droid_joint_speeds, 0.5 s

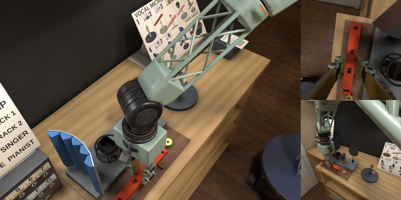R joints -39 59 73 0 48 -30, 784 600 889, 1 0 -100, 93 -36 1, 31. Torso joints 179. Base. Camera 639 995 1711, 19 -64 -75, -96 -29 0

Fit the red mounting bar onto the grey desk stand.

[0.04, -0.26, 0.14, 0.00, 0.12, 0.28, 1.00, 0.000, 0.000, 0.000, 0.000]
